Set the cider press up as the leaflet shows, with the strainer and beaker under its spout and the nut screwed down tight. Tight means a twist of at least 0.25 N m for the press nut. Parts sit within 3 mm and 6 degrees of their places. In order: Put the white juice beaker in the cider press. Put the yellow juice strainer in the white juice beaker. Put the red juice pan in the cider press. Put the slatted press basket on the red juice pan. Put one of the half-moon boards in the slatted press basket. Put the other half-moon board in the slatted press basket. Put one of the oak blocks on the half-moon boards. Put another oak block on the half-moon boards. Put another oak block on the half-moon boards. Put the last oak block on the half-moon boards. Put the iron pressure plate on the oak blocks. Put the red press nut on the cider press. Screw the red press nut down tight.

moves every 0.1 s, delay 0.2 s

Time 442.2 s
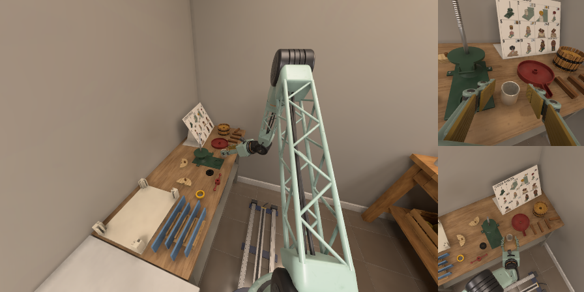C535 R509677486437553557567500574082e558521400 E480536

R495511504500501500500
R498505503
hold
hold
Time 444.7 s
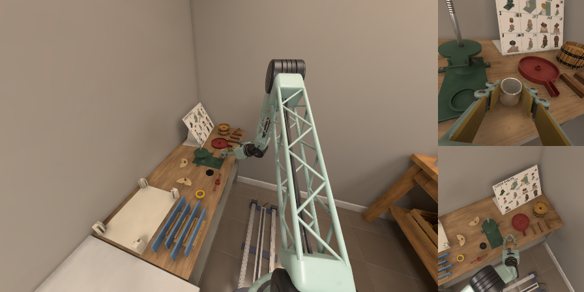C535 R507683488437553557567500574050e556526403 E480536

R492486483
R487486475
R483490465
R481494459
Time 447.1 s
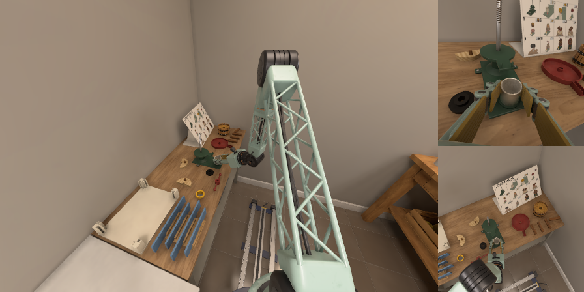C535 R494680464437553557567500574050e546519399 E480536

hold
hold
R501498499
R504491497
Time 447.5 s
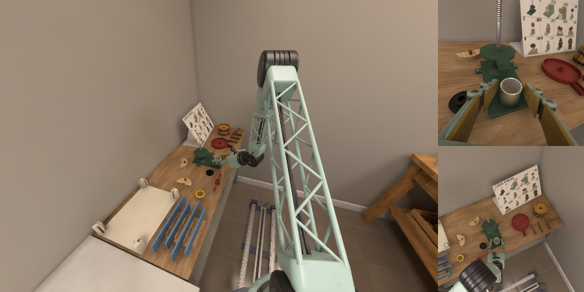C535 R494681464437553557567500574071e546519400 E480536

R507483493
R508476486
R506473478500498500510
R498480466499494500500
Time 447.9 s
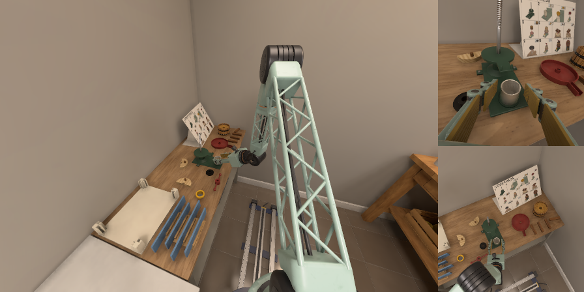C535 R497674461438553558568500574071e549512395 E480536

R489491457499490500500
R482498453499486500500
R480500452499483500500
R480501452499481500500
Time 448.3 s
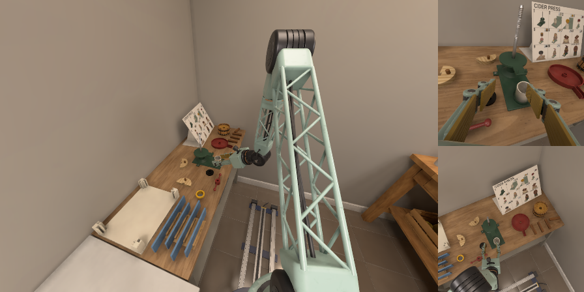C535 R494668446433554551561499580081e550506391 E480536

R480501451498480500500
R480502451498480500500
R479503452498480500500
R480505452498480500500
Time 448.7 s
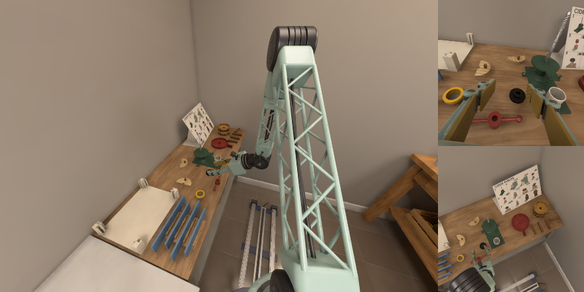C535 R485668422423556530536499593081e550504389 E480536

R480507452498481499500
R481510455499483499500
R482512459499486500500
R487513468498490500500
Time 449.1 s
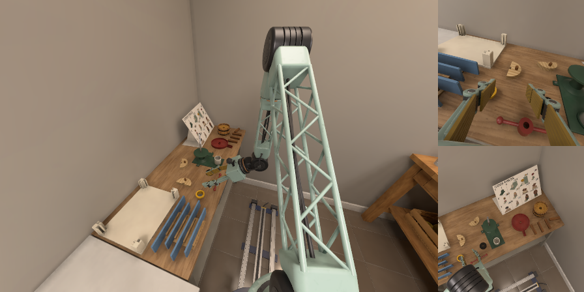C535 R477671402419557510511498599081e545505390 E480536

R490511477498493500500
R495506488
hold
R500500500
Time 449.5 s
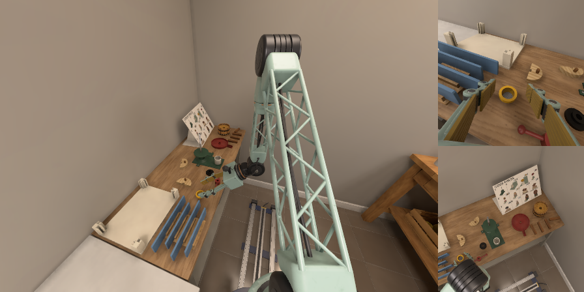C535 R472675392418557502502500600081e542508393 E480536

R500500501500499500500
R499502500
R495509500
R491516500
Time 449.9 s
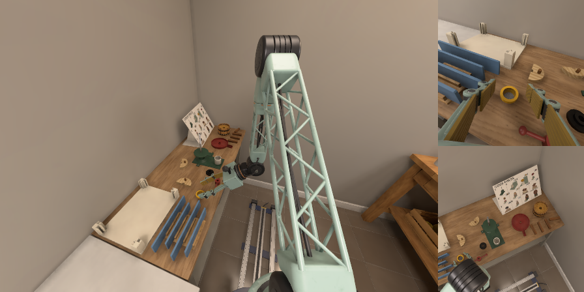C535 R472676391418557501501500600081e541509393 E480536

R491517500
R493513500
R496508500
hold
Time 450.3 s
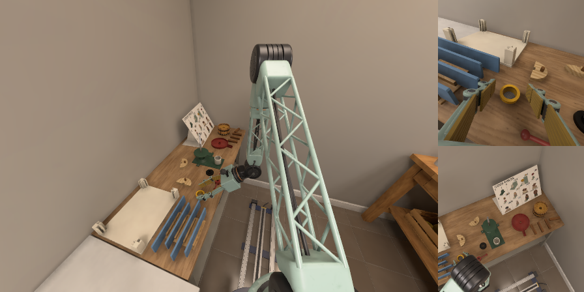C535 R469682391418557500500500600081e539515397 E480536

hold
R500500500500500500460
R500500500500500500460
R500500500500500500460
hold
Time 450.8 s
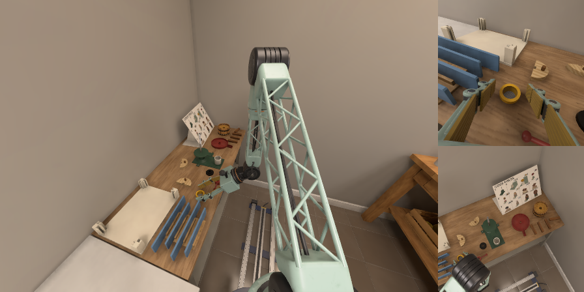C535 R468683391418557501501500600081e538517398 E480536

R500500500500500500460
R500500500500500500460
R500500500500500500490
R500500500500500500490
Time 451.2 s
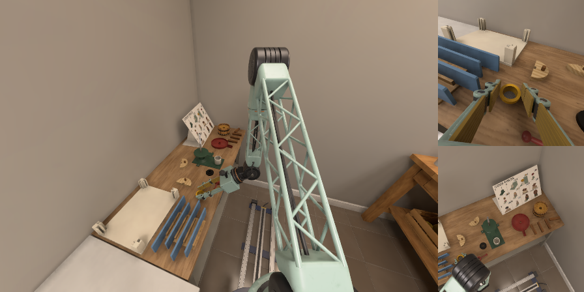C535 R468683391418557501501500600053e538517398 E480536

R500500500500500500490
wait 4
R501490502
R502479505500501500500
R506475518500503500500
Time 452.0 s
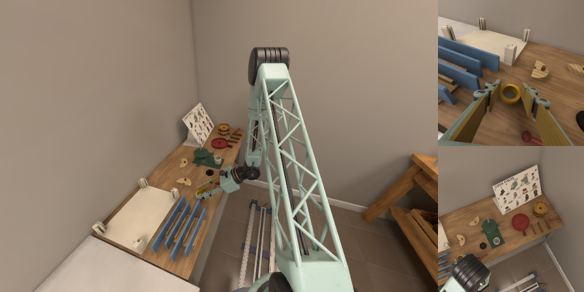C535 R469682392418557501501500600052e538515397 E480536

R510478533500507500500
R513480543500510501500
R515480548501513501500
R515481550501517500500
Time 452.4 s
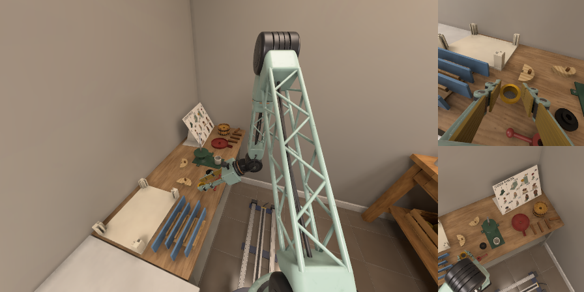C535 R472672402418558506508501600052e540507392 E480536

R516480550501519500500
R515480551502520500500
R515481551502520500500
R516482551501520499500
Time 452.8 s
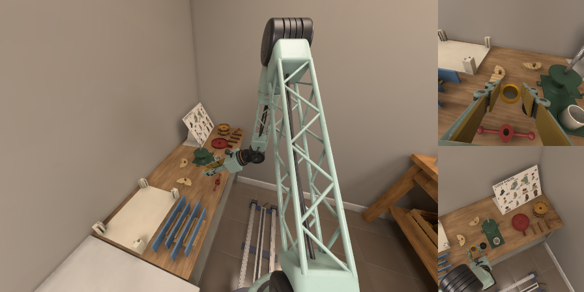C535 R479663426422557527533501594052e544498385 E480536

R516483550501519499500
R516487551502518499500
R516494551502516499500
R517510543502513499500
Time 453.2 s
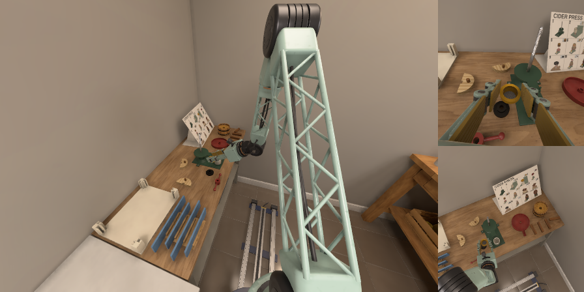C535 R485656446431557543554501584052e543493381 E480536

R518525534501510499500
R514529521502507500500
R509524510
R505514502
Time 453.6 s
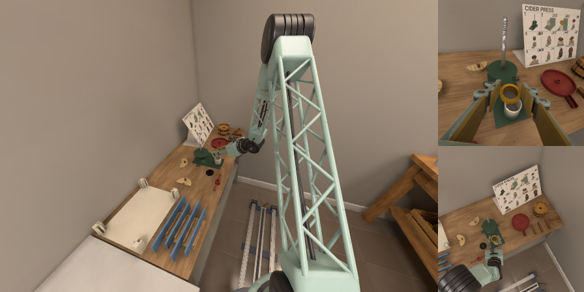C535 R493663463438557554566501575052e544501387 E480536

hold
hold
hold
R499502500
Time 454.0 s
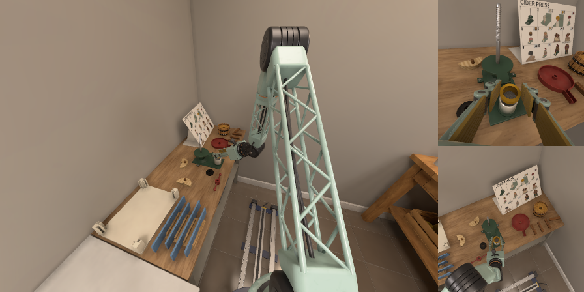C535 R494666464439557556568500574052e545504389 E480536

R499503500
R500505500
R500507500
R500510500
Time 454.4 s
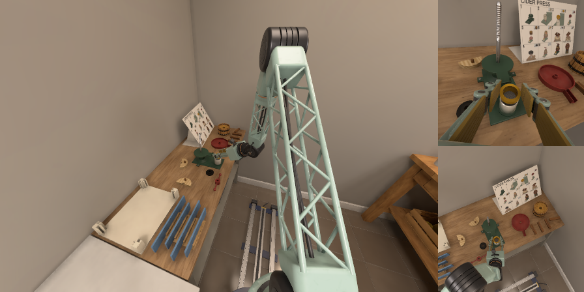C535 R494667464440557556567500574052e544504390 E480536

R500511500
R500507499
hold
hold
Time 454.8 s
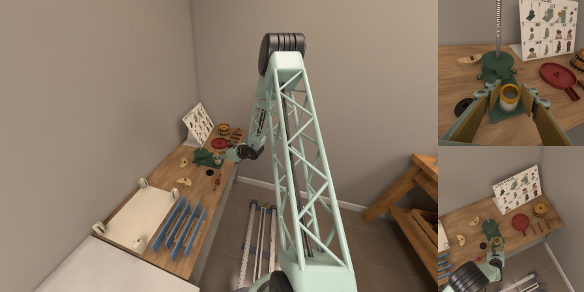C535 R494671464439557556567500574052e544508392 E480536

hold
hold
R500500500500500500515
hold
hold
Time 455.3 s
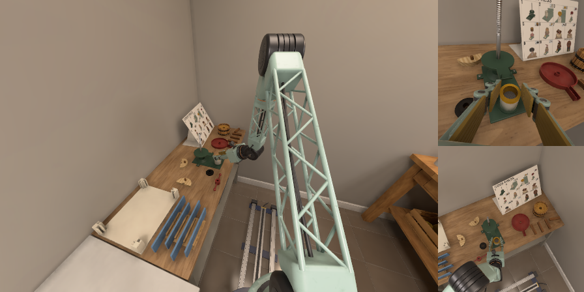C535 R494671464439557556567500574052e544508392 E480536

hold
R500499501
R501490502
R501480505500500500540
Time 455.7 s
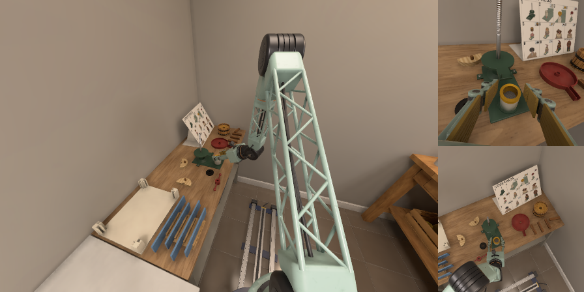C535 R494671464439557556567500574068e544508392 E480536

R501472516500499500540
R501472530500497500540
R503480543500495500540
R504491550500495501540
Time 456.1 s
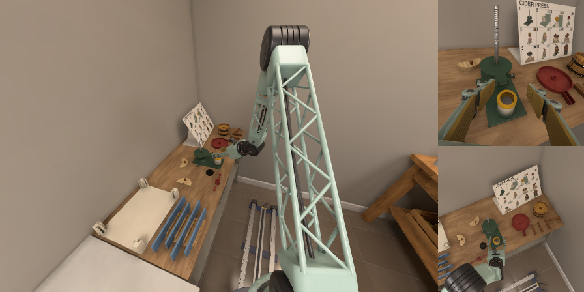C535 R494662469439556555567500574098e545501387 E480536

R504503554501495501540
R505510553502495501540
R504517552502495502540
R503522551502495502530
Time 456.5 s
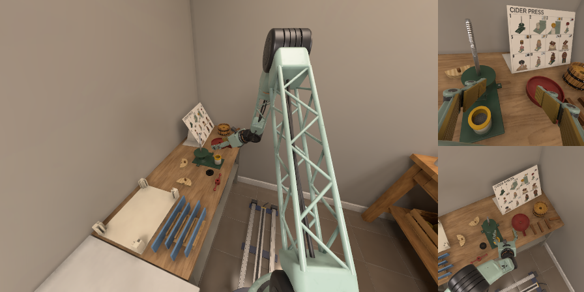C535 R495659488434557550561501580132e548507391 E480536

R503525550503496502500
R504525548503497502500
R503526547503497502500
R502526543503498502500
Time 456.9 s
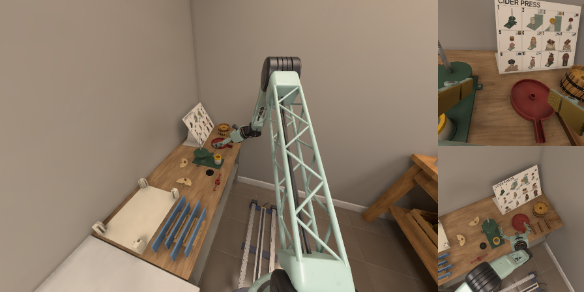C535 R497669513428556542551501586176e552532406 E480536

R501522534503500502500
R501515523503501501500
R500508512
hold
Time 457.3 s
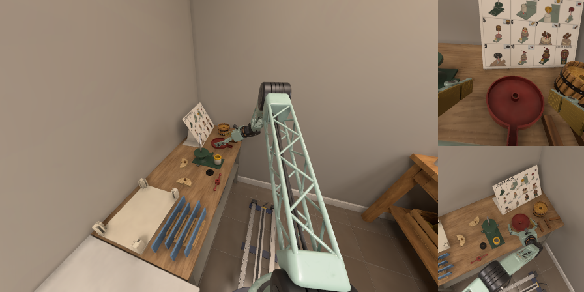C535 R498679528425554538546502589176e554549413 E480536

R499500500
hold
R499501500
R495508502501501500500
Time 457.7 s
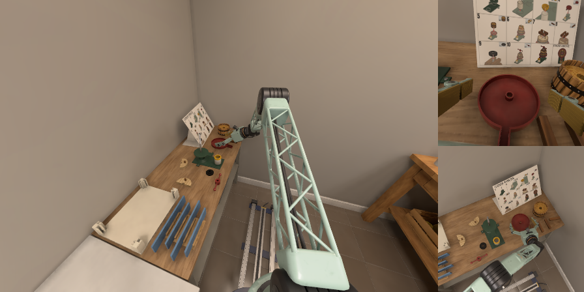C535 R498681532425553540547500588176e554553414 E480536

R492516504501501501500
R491519504
R494514503
R497506502
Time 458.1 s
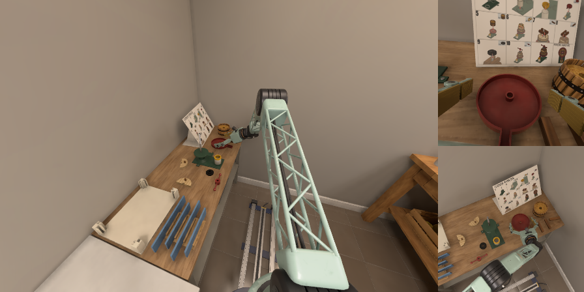C535 R495685533425553541548500588176e552558416 E480536

R500502501
hold
R500501500500500500460
R500500500500500500460
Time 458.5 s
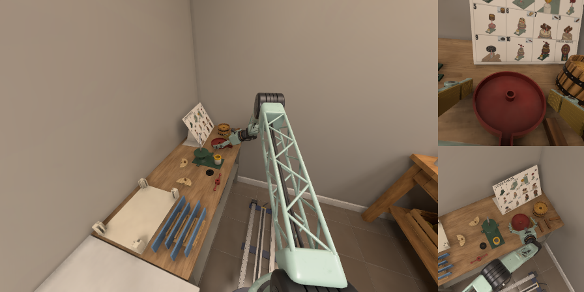C535 R494688534425552541548500588176e552559417 E480536

R500500500500500500460
R500500500500500500460
R500500500500500500490
R500500500500500500490
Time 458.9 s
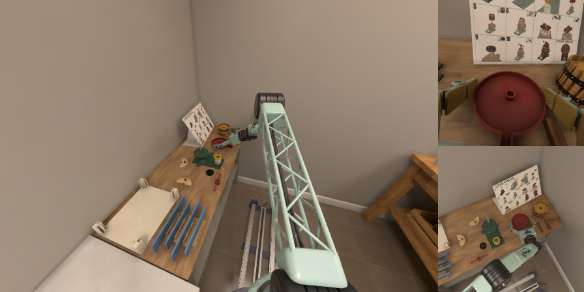C535 R494688534425552541548500588158e552559417 E480536

R500500500500500500490
hold
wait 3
R500491499
R499480498
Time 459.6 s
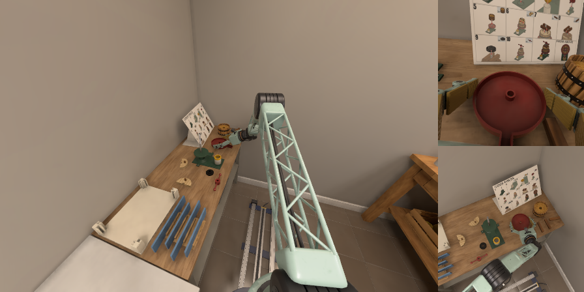C535 R494688533425552541548500588158e552559417 E480536

R497467496
R495459494500499499500
R493453490500498499500
R492450488499497500500
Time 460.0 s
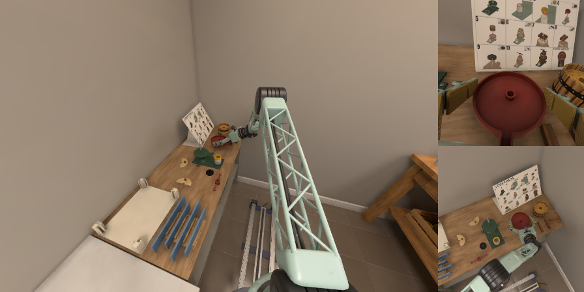C535 R493678532425552542549500587158e551553414 E480536

R490449486499496500500
R489450485499496500500
R488450484499496500500
R487452483499495501500
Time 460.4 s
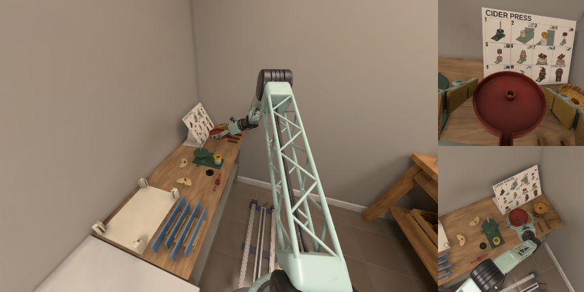C535 R490657527425552540546499589158e549534407 E480536

R485454479500495501500
R483456477500496501500
R480459472500496500500
R478464468499495500500
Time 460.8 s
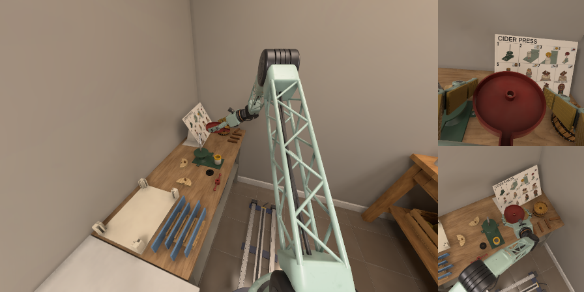C535 R483634517423551537543499591158e546514396 E480536

R474472464499495500500
R472480461499495500500
R470486459499495501500
R470491458499495501500
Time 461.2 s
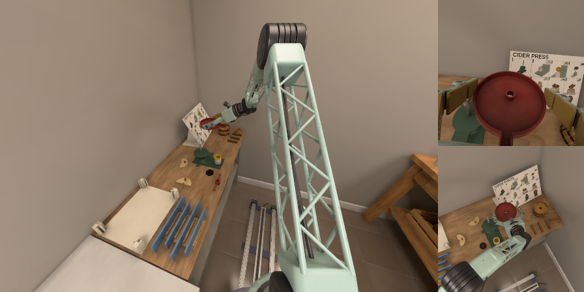C535 R473622502421552534539498592158e540499385 E480536

R469496457
R469498457499496500500
R474502460499496500500
R482506468498496500500
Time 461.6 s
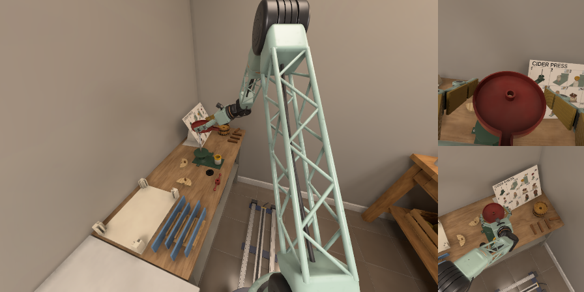C535 R462620486420551532536498593158e535492379 E480536

R497508486
R509508503
R510506507
hold
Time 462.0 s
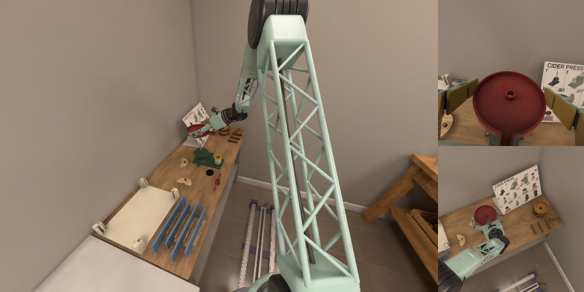C535 R457623476419552529533499594158e532489376 E480536

hold
hold
R499501500
R499502500
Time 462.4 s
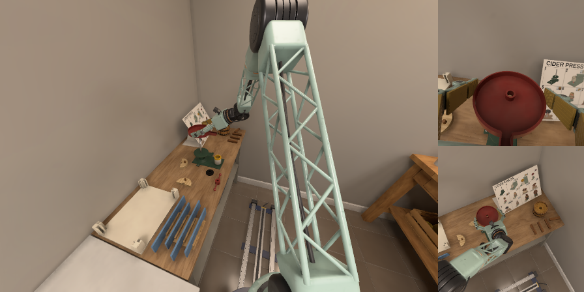C535 R458623477419551528532500595158e533490377 E480536

R500504500
R500506500
R500509500
R500512500
